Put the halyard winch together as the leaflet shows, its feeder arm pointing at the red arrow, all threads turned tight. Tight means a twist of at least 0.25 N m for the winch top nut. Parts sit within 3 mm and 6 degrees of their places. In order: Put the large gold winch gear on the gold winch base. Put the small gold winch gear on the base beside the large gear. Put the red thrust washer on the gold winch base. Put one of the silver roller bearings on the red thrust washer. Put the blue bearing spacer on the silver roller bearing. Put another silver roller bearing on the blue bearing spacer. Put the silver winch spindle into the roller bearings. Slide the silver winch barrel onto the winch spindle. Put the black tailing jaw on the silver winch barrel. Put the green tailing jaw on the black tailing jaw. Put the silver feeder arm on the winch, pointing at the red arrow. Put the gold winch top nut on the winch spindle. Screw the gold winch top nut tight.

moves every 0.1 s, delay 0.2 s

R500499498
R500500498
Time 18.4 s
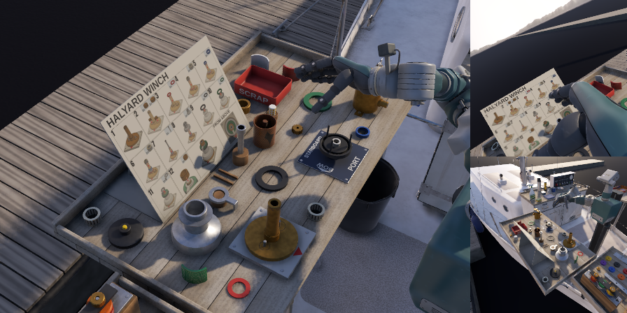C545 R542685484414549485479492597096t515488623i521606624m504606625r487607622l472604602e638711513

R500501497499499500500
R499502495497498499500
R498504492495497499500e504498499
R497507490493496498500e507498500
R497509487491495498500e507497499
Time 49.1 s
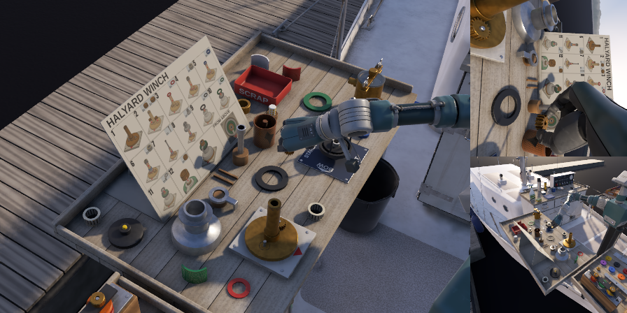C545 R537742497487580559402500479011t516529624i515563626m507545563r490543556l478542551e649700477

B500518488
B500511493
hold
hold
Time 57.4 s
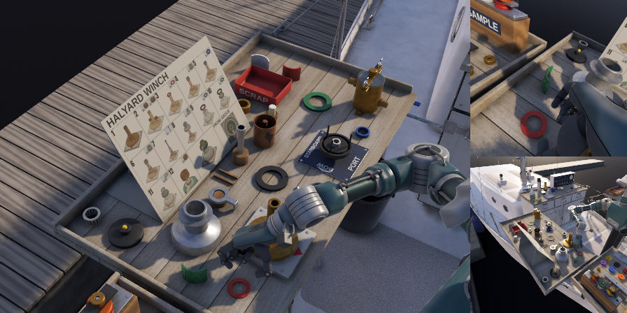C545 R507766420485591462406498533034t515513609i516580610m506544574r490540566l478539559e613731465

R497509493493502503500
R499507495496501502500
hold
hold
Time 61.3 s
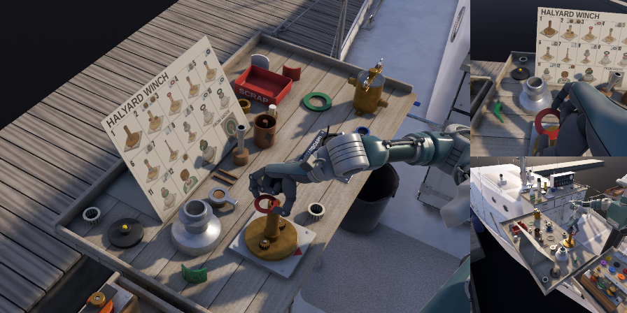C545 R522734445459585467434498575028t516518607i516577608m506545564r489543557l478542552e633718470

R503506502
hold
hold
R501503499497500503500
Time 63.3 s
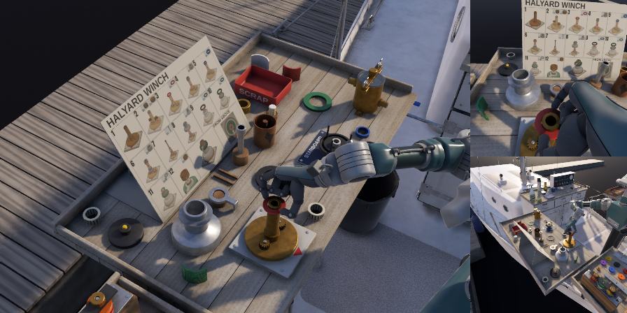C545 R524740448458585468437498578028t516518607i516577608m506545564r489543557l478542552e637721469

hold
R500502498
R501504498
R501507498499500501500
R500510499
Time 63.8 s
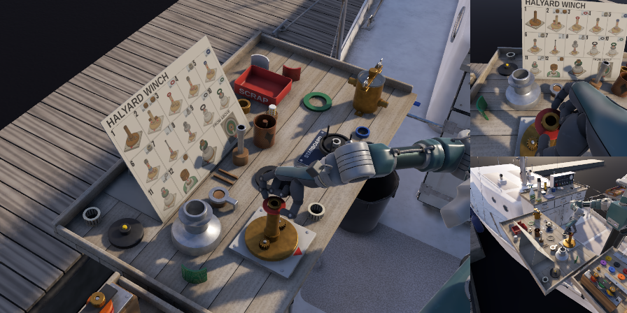C545 R524741448458585468437498578028t516518607i516577608m506545564r489543557l478542552e638722468

R500513499500500500500
R500518498
R499528498e504510496
R500536498e506512495
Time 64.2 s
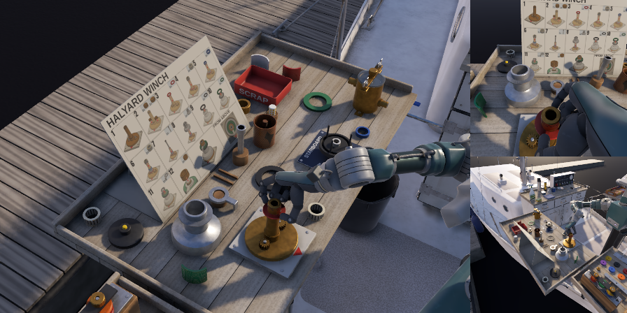C545 R524747448457584468437498578028t516518607i516577608m506545563r489543557l478542552e639725467

R500533498e505512495
R500525498t501511497m500500499r500501499l500500499
R500516498
R500510498
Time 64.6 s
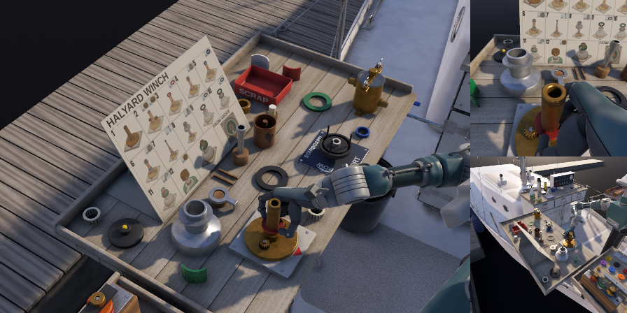C545 R524761448457584467437498578028t516518607i516577608m506545563r489543556l478542552e641730466

R500506498
R499503498
hold
hold
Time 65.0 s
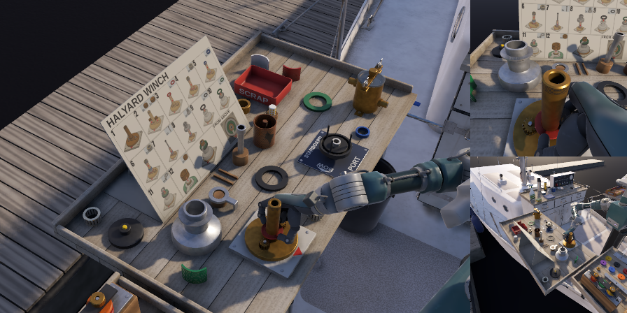C545 R524764448457584468437498578028t517518607i516577608m506545562r490543556l478542551e641731465

Rt500505499i500495499
Rt499500500i500499500
Rt500499500i500501500
R500499499t500498500i500502501
R502496500t500497502i499503503
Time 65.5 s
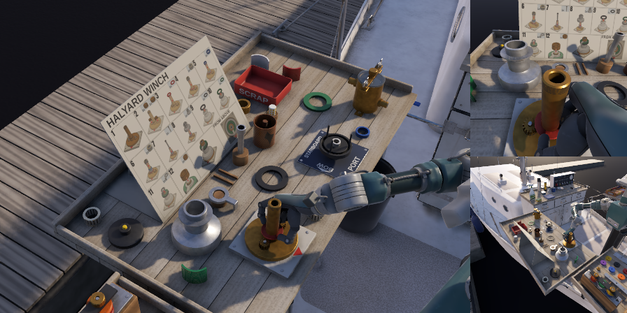C545 R524764448457584468437498578029t516517607i516577608m506545562r490543556l478542551e641731465

R505492502500501500500i499503503
R512487507500502501500t499497502m500499504r500499502l500499501
R518484512499503502500m500498507r500498506l501498505
R521481514498504502500m500499508r500499504l501499504
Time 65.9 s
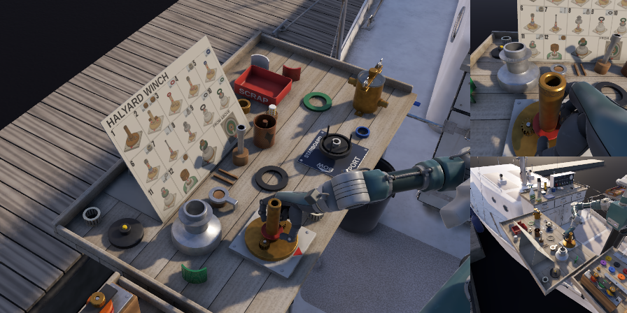C545 R527761450456584468438498579034t516514609i515581611m506545563r490543556l478541551e644729465

R520480513498505503500i500499499m500499507r500498506l501498504
R516483510498504502500m500500505r500499505l501498503
R510489506499502501500r500498503
R504494503500501501500m500500502r500500502l500500502
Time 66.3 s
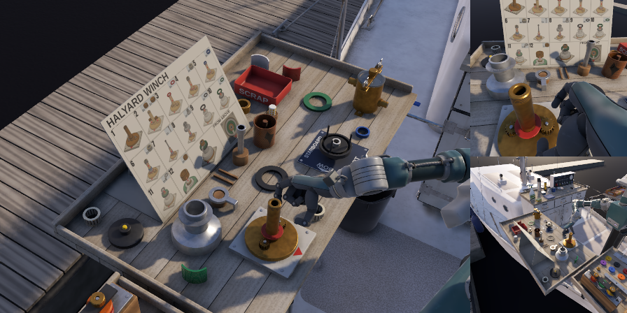C545 R535753455451581468444498582034t515513610i515580610m506543572r490540563l479539556e655723464

Rm500500501r500500502
hold
Rr500500501l501501501
hold
hold
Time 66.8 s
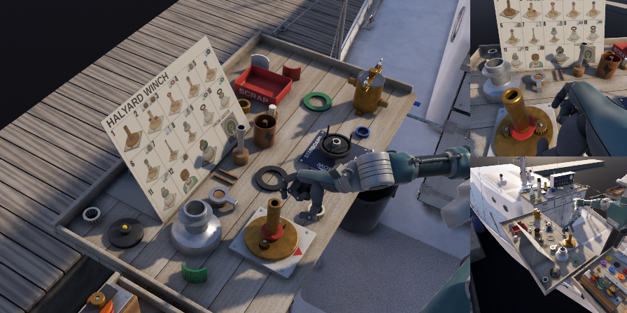C545 R536752457450581469444498583034t515513610i515580610m506543574r490540566l479539559e656722464

R500500499
hold
R501500499
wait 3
Rt500500501i500501502
Rt501496507i499507509
Rt502488513i499516514
Rt500480512i500521511
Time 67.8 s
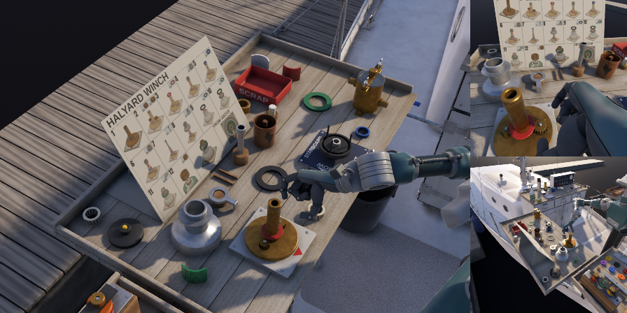C545 R537752457450581469444498583039t516511614i514585617m506543574r490540566l479539559e657722464

Rt498480506i501516504
Rt501486501i501508500
Rt500494499
Rt500498500
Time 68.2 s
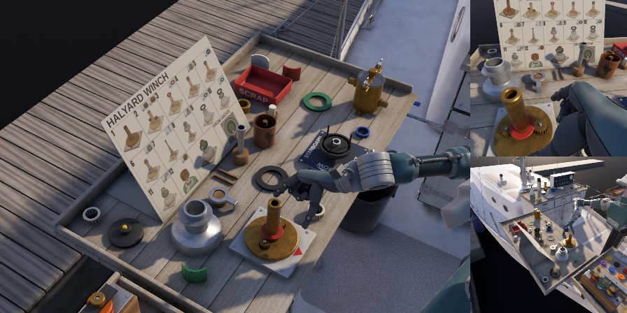C545 R537752457450581469444498583069t515490623i515605624m506543574r490540566l479539559e657722464

hold
hold
hold
R504502502499502501500t499504501i500492502
R510505506498504502500t499510502i500486502
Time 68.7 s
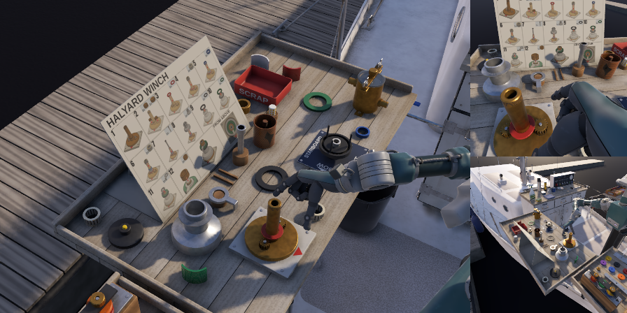C545 R537752457450581469444498583072t515488623i515605624m506543574r490540566l479539559e657722464

R519509511498506504500t500514501i500484501
R525512515497508506500t500512501i500488500
R531515519496511507500i500496500
R533515521496512507500t500505499i500496500
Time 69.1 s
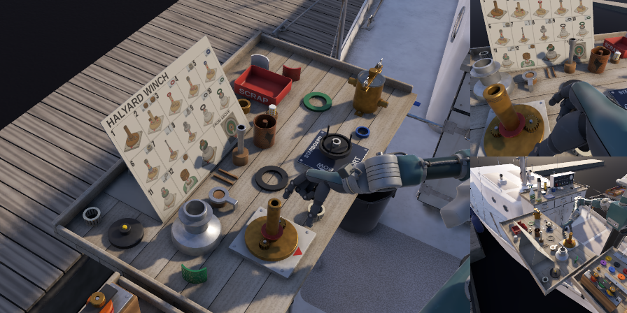C545 R545756463441575471454498589047t515503625i515587625m506543574r490540566l479539559e666720460

R528512518497510506500t500497499
R521509513498508505500t500503500i500491500m500500499r500500499l500500499
R511510507499505503500t500502500i500499500m500501500r500500499l500500501
R503510502500503501500t500504500r501500500l500500501
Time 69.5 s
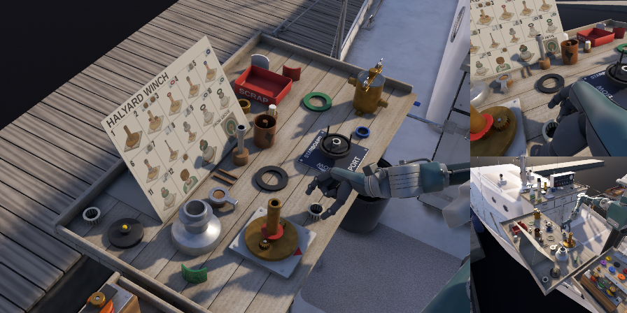C545 R556761470432569476466498594045t515504625i515583625m506543574r490540566l479539559e678713453

R499507499500501501500t500503500i500503500m500500501r500500501l500500501
Rt500503500
Ri500496500r499500500
Rt501509499i501489499m500500497r500500497l500500498
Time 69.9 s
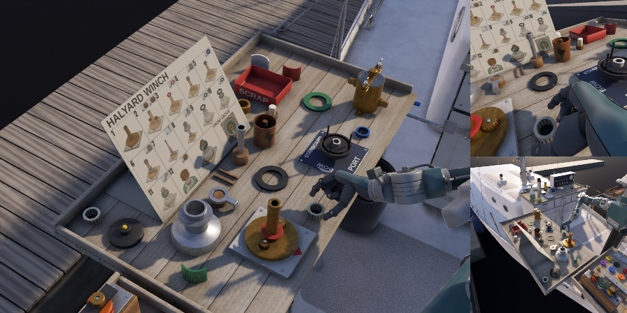C545 R556764471430568478468498595040t515509625i515584625m506544575r490540566l479539560e678714453

R500500499t500503500i500498500m500500499r500500499l501500500
R498505499t500503500i500496500m500500501
R497511499500501499500t499503500i499496500m500500502r500500501l500500501
R497513499i500495500m500500501r500500501e496505502
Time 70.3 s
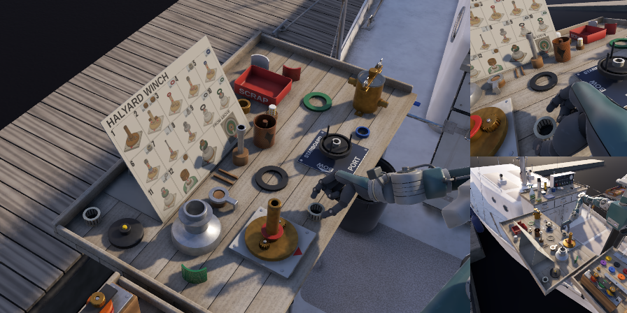C545 R556765471430568478468498595033t515513625i515578625m506544573r490540565l479539559e678715453

R498510498t500504500i500495500
R499506498t500504500i500495500
Rt500504500
Rt500502500i500498500
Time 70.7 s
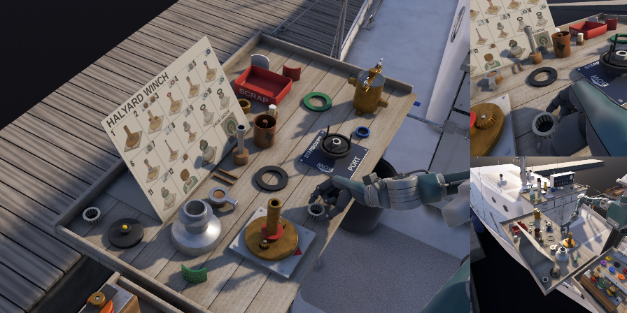C545 R555769471430568478469498595026t515517624i515573625m506543574r490540566l478539560e676717454

Rt501507499i501493499m500500498r500500499l501500499
R500500499t501513498i502488497m500500497r500500497l501500497
Rt501514497i502486496m500500497
Rt500516497i501485496m500500497r500500497l501500497
Ri501486497m500500497r500500497l501500497
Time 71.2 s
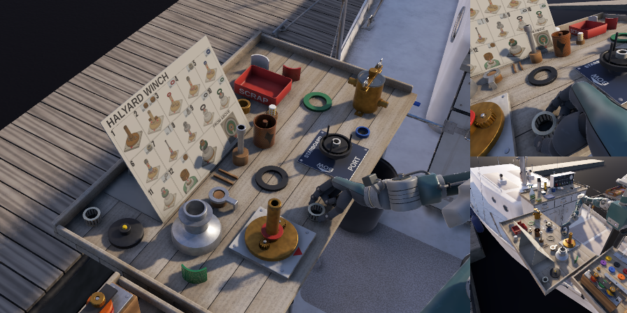C545 R555770471430568478469498595024t515518624i516571625m506543572r490540564l479539558e676717454

Rm500500497
R500497498t501515497m500500497r500500497l500500498
R499492498500499500500m500500497r500500497l500500498
R497484497
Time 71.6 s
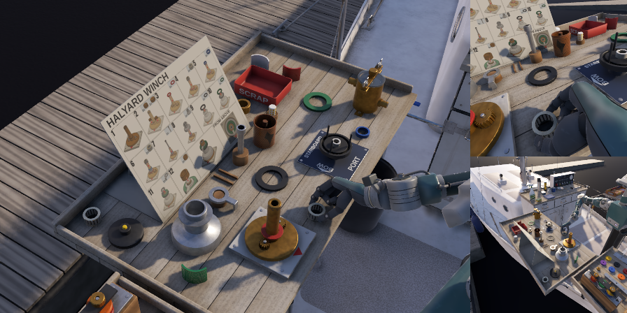C545 R555769471430569478469498595023t515519624i515571625m506544568r490540561l479539555e676717454

R493474493501497500500i502485497m500500497r500501498l500501498
R488466490501494500500
R483459487500492500500
R480455485500491500500m500501498r499501499l500501499
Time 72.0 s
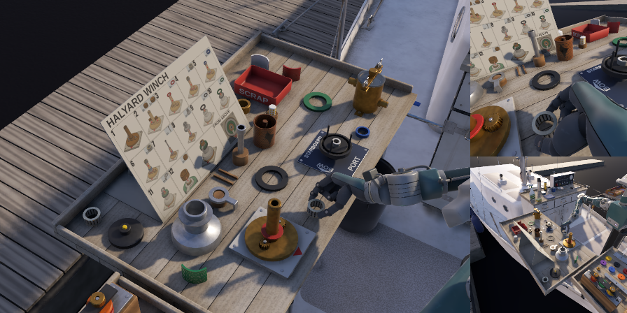C545 R553761469431569476465498594023t515519624i515571625m506544565r490540558l479540552e676714455

R478454483500490500500
R475455481500490501500
R472459478500490501500m500501500r500501499l500501499
R469465476500490500500e464504516
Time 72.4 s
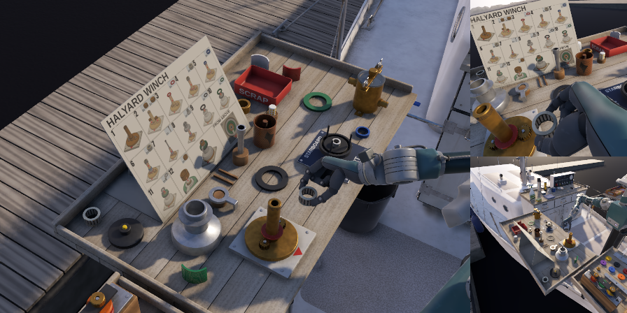C545 R544742463435569467453498588024t515519624i515571625m506545563r490541557l478541551e669714459

R467476476500491500500e461505515
R469487478500493501500e464507511
R479499483500495501500
R489506490500497500500
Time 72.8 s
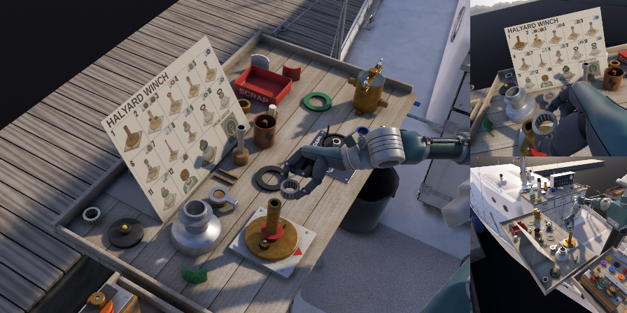C545 R531729453440569458441498581024t515519624i515571625m506545563r490542556l478542551e652717466

R496505495
hold
R500500498
hold
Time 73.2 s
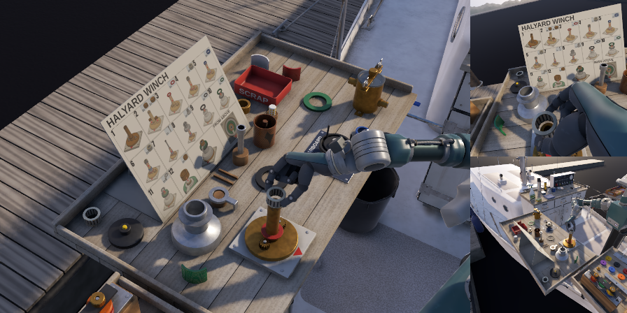C545 R526731450442568456438498578024t515519624i515571625m506545563r490542556l478542551e649719467

hold
R499501499
R499504500500500499500
R499505500
R500506499
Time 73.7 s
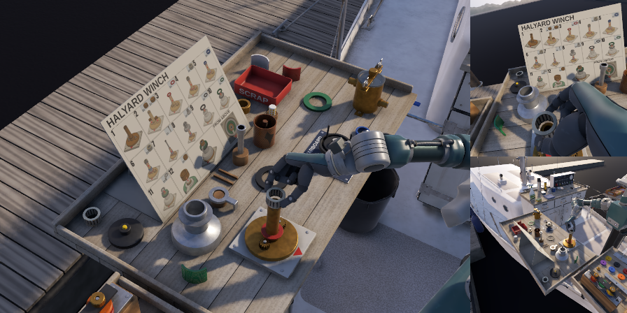C545 R526732450442569456438498578024t515519624i515571625m506545563r490542556l478542551e649719467

R500506498
R500507498
R500509498
R500513499
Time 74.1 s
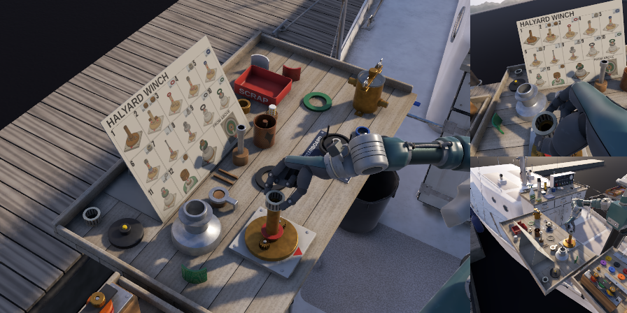C545 R526735450442569456438498578024t515519624i515571625m506545563r490542556l478542551e649721466

R500515499
R500518498
R500526498
R500533498
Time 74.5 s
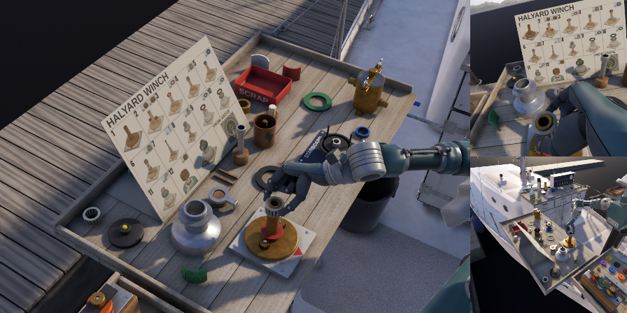C545 R526741450442569456438498578024t515519624i515571625m506545563r490542556l478542551e650723465

R500531499
R500524499
R500516498
R500510498e502500500
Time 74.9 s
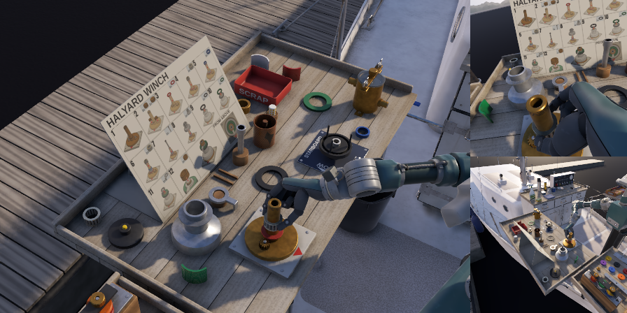C545 R526754450442569456438498578024t515519624i515571625m506545563r490542556l478542551e651729463

R500505499
R500502499
R500501498
hold
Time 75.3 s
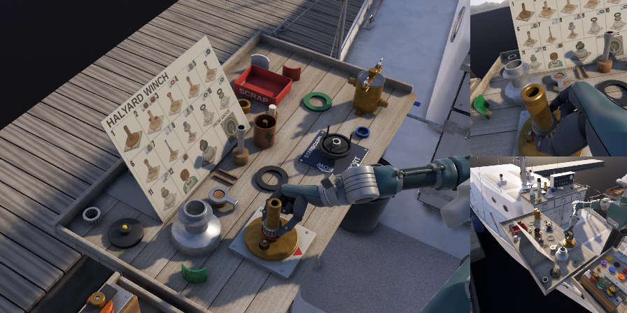C545 R526757450442569456438498578024t515519624i515571625m506545563r490542556l478542551e651729463

hold
R500500499500499500500t500507499i501492499r500501500
Rt500501500i500499500r500500499
R500499499t500499500i500501500r500499500
R501499499t500499500i500502500r500499500
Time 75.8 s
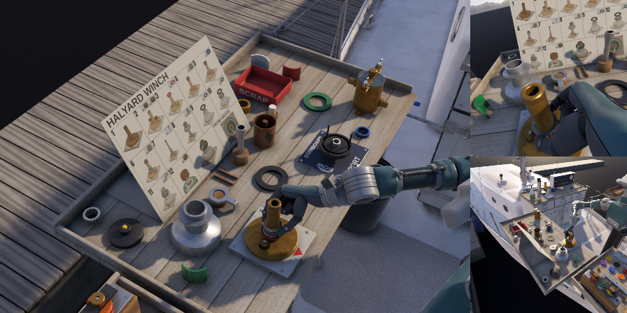C545 R526758450443569455437498578025t515519624i515571626m506545563r490542556l478542551e651729463

R503497501500501500500t500498500i500502500
R507495504500502501500t500497500i500502500r500501500
R515495509500504502500t500492500i500509500m500499504r500500503l500499503
R523497515499506502500t500494500m500498507r500498504
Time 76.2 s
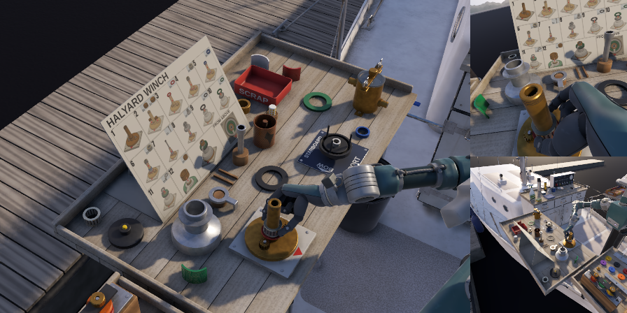C545 R527757451442569456438498579028t515516624i515574626m506545563r490541556l478542551e653728463

R532499521498509503500t500497500m500498507r500499507l501498506
R539500526498511503500m500500506l500499503
R542501529498512503500m500500505r500499503l501498503
R542502530498513504500r500500502l501499503
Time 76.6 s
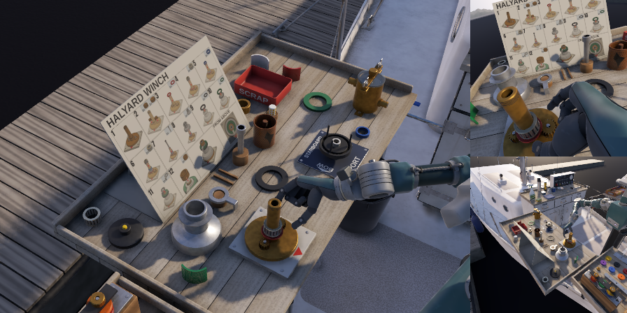C545 R538756459435565461447498585037t515511624i515582626m506543570r490540562l478540555e668722458

R541503530498514503500r500500502
R540503531499514502500
R539503532500514502500r500500502l500500501
R539503533500514502500
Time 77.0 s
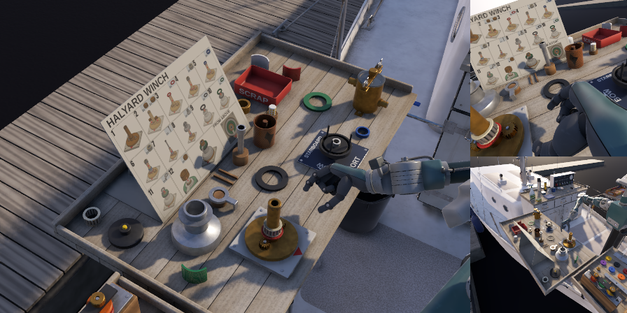C545 R557757473425561473465498594037t515511624i515582626m506543574r490540565l479539559e682709451

R538503534499514501500
R536503536500514500500
R533503538500514499500
R531503540500514498500
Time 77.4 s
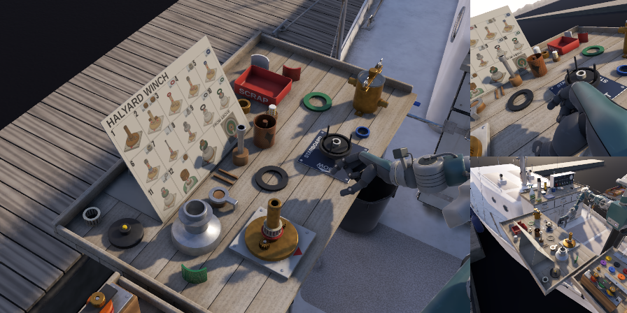C545 R574758488420560489485498599037t515511624i515582626m506543574r490540566l479539559e687696447

R528503542500513497500
R525503544500513496500
R521503545500513495500
R518503546500513494500
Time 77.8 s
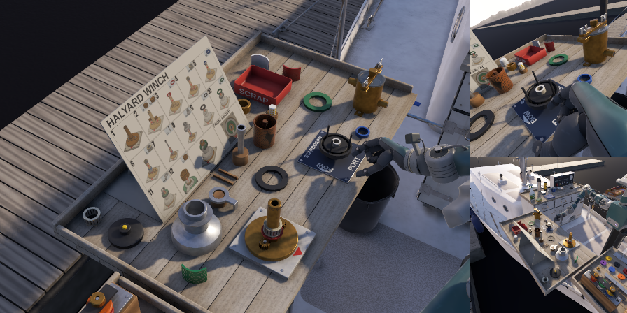C545 R587760507422562505505499600037t515511624i515582626m506543574r490540566l479539559e688693446

R515503548500513494500
R512504548499512494500
R509506544499511494500
R506507538499510494500e484533510
